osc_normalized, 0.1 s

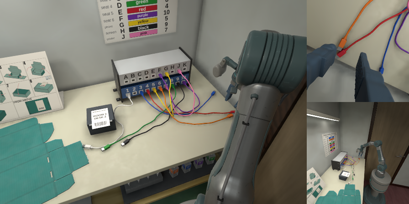R 514 -312 114, 22 -1 -97, 87 45 20, 38. Base. Camera -94 175 724, 73 -15 -67, -22 -97 -2

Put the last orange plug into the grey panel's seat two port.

[-0.043, -0.029, -0.079, -0.006, 0.007, -0.098, 0.15, 0.000, 0.000, 0.000]
